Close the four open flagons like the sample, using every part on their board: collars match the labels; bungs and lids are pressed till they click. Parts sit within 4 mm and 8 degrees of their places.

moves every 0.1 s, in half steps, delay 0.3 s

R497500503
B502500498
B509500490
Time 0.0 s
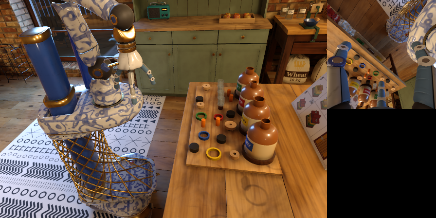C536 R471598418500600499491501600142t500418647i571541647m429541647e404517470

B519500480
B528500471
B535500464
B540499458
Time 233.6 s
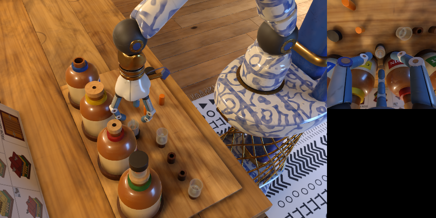C550 R484663377501600500490500401050t500467647i528516647m471517647e548551408

hold
hold
R504510502t500501500i499499500m501500500
R506522502t500505500i495498500m504498500
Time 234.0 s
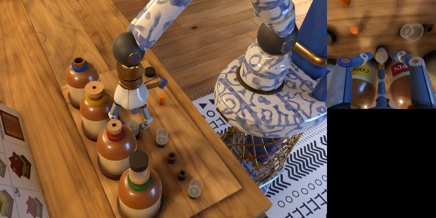C550 R484666377500600500489500401050t500467647i529516647m471517647e546553407

R504530502
R504528502t500505500i495498500m504497500
R504522502t500505500i495497500m504497500
R504514502t500505500i496497500m504497500
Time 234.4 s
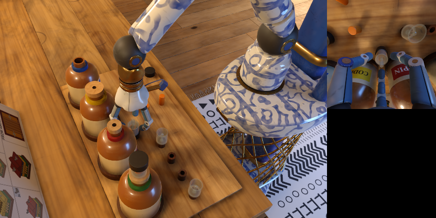C550 R484670377500600500489500401043t500471647i525515647m474515647e545554407

Rt500505500i496497500m504498500
Rt500505500i495497500m504498500
Rt500505500i495497500m505498500
Rt500502499i497498499m503498499
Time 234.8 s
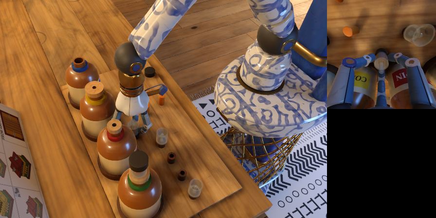C550 R484673377500600500489500401032t500477647i521512647m478512647e543555406

Rt500506497i492495496m509495496
R502502501t500510495i487492492m514492493
Rt500511495i486492492m514492493
hold
Ri487493494
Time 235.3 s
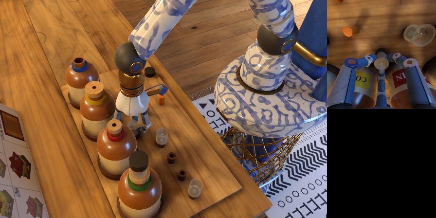C550 R484673377500600500489500401029t500478647i519511647m479512647e543555406

hold
R503498503
R503482503
R502462501
R503434499500498500500
R503412499500496500500
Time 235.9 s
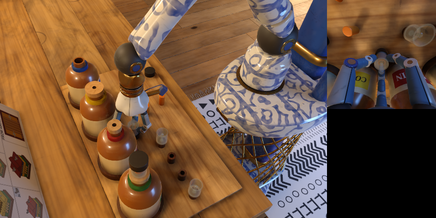C550 R484672377500600500489500401028t500479646i519510646m480512646e544554406

R502398496500492500500
R499396493500488500500
R495396485500486500500
R493398480501486498500
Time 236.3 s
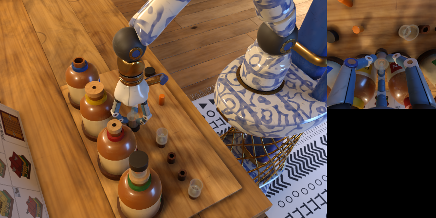C550 R484658376500600500491500400028t500479646i519510646m480512646e551549410

R491406468501484498500
R487418458500484500500m512491494
R480440444500484500500
R476460434500484500500
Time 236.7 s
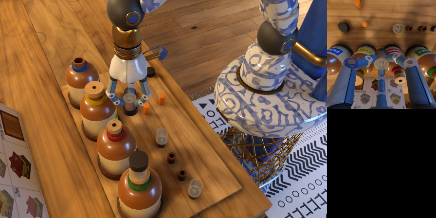C550 R482633371500600500503500400028t500479646i519510646m480512646e556547411

R475482431500486500500
R480500440500488500500
R490518461500492500500
R497526486
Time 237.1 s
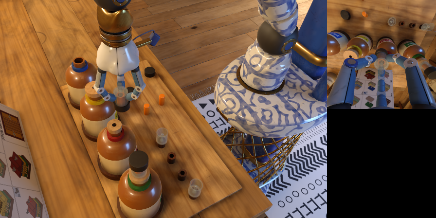C550 R478624360500600500513500401028t500479646i519511646m480511646e549551405

R503518499497498501500
hold
hold
hold
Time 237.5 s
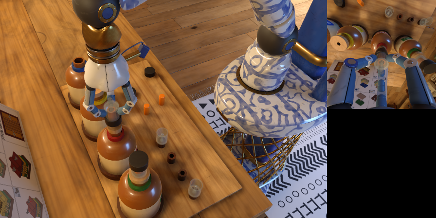C550 R475627353500600501518501402028t500479646i519511646m480511646e546555402

R504506502
R504510502
R504512502
R504510502
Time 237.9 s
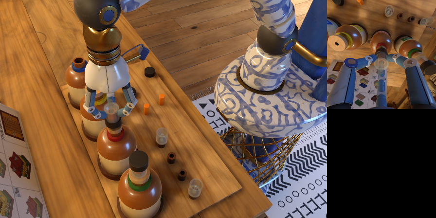C550 R475627353500600500518500402028t500479646i519511646m480511646e546554402

R504508502
hold
hold
hold
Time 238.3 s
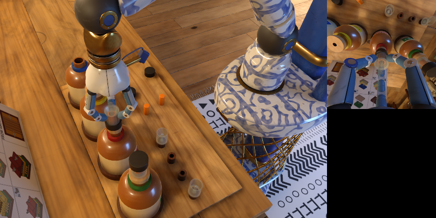C550 R475629353500600500518500402028t500479646i519511646m480511646e546555402

Rt500505498i493497497m507496497
Rt500501500i499500500m501500500
Rt500499500i501500500m499500500
Rt500498500i501501500m499501500
Rt500498500i502501500m498501500
Rt500497500i502501500m498501500
Rt500492500i508504500m493504500
Rt500489500i510506500m491505500
Rm493504500
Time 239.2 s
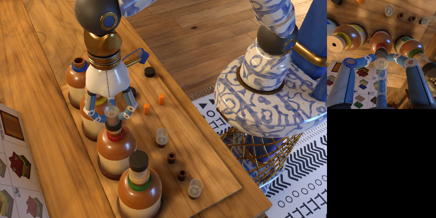C550 R475629353500600500518500402033t500476647i521512647m477513647e546555402

hold
hold
hold
hold
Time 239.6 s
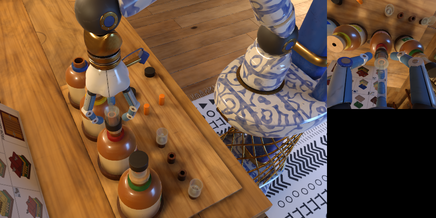C550 R475629353500600500518500402053t500465647i530517647m470517647e546555402

hold
R505502504e481524473
Re489524459
R504502502e492524451
Re492526451
R504502502e490528450
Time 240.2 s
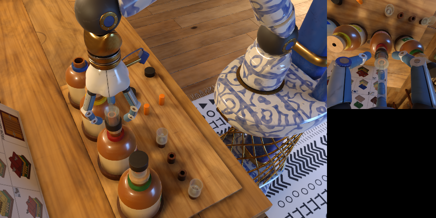C550 R475630353500600500518500402055t500464647i531518647m469518647e547555399

Re491530449
Re491532449
Re489534448
R504488502
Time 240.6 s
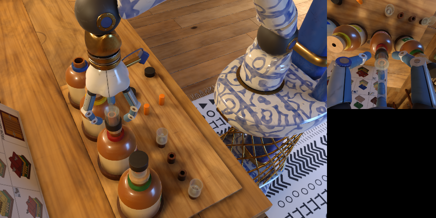C550 R475629353500600500518500402055t500464647i531518647m469518647e551555392

R506466502
R504446506
R505436504e471524486
R506450502498498506500e485514489
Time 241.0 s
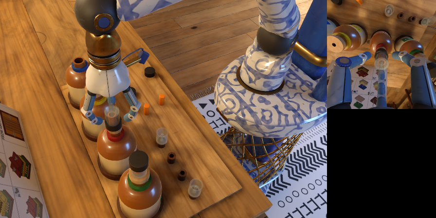C550 R475627353500600500518500402055t500464647i531518647m469518647e554556388

R509474499491496516500e504496500
R510488502486494522500
R510492502486492524500
R509494499485492526500
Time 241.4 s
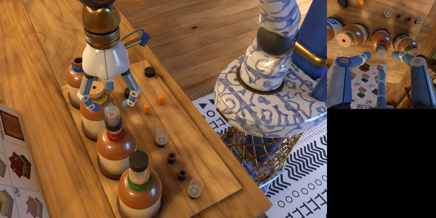C550 R475616353497600498519499402055t500464647i531518647m469518647e557553391

R509494499484494528500
R511494500485494531500
R511496500485494531500
R511496500484492532500
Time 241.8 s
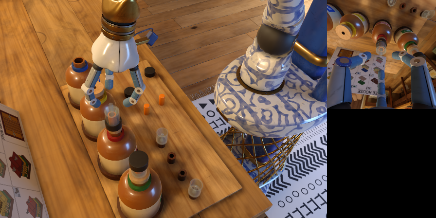C550 R476615352479597487526492404055t500464647i531518647m469518647e568545399

R511496500484492532500
R511498500484494532500
R513500501484494532500
R515500500485494535500
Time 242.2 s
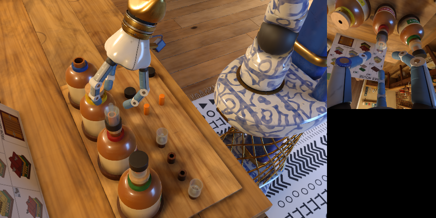C550 R476614351459588474533488406056t500464647i531518647m469518647e577540410

R518498499485494535500
R520500498486494533500
R526500496486492529500
R525500497483492530500
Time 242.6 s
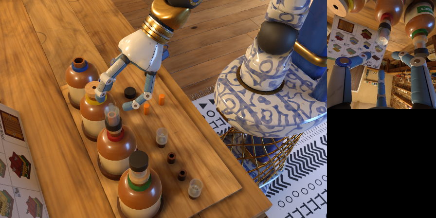C550 R477613351441572463541487410056t500464647i531518647m469518647e582539420

R520504500486498533500
R517506496489502537500e490504450
R511506494489502537500
R510504491488498538500
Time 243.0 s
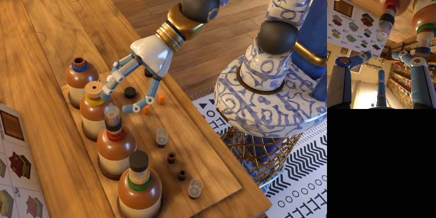C550 R478614350428550452549487414056t500464647i531518647m469518647e584538423

R512506496488498534500
R510510498489498532500
R506512496490498530500
R506512496488500528500
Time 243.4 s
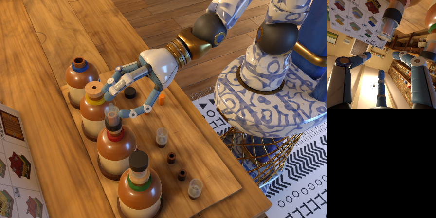C550 R478615350418527449551494414056t500464647i531518647m469518647e583539414

R506512496488500528500e476550371
R504510500490500524500e476552386
R505506498
hold
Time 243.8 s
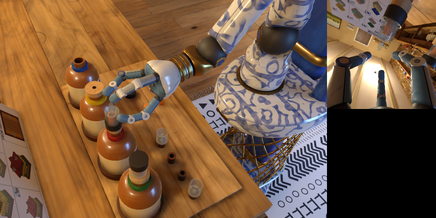C550 R479616349415506447553499415056t500464647i531518647m469518647e580544395

R504500502499500502500
R502500501
hold
Rt500491500i497498501m503499501
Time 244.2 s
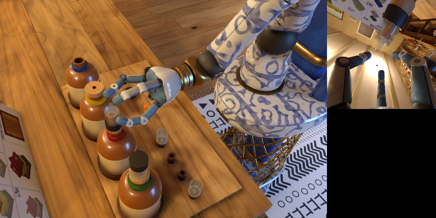C550 R479617349415500447553500415056t500464647i531518647m469518647e579547389

hold
Rt500491500
Rt500491500i497498501m503498501
Ri497498501m503498501
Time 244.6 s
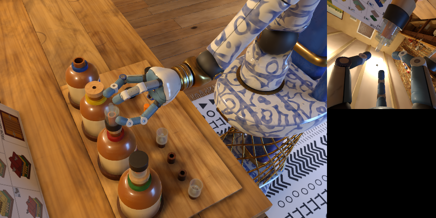C550 R479617349415500447553500415057t500460647i530517647m470517647e579547388

Ri497498501m503498501
Ri496498500m504498500
Ri495498500m505497500
Ri495497500m505497500
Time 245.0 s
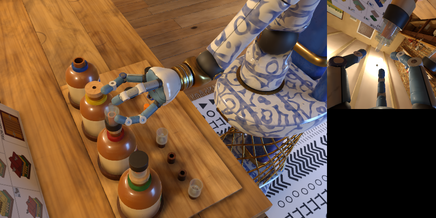C550 R479617349415500447553500415059t500450647i527515649m473516649e579547388

Ri495497500m505497500
Ri495497499m505497499
Ri494497499m506497499
Ri494497498m506497498
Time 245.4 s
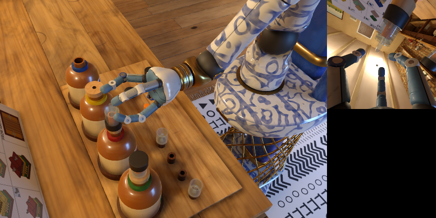C550 R479617349415500447553500415051t500449647i522513649m478513649e579547388

Ri495497499m505497499
Ri497498499m503498499
R504498500
hold
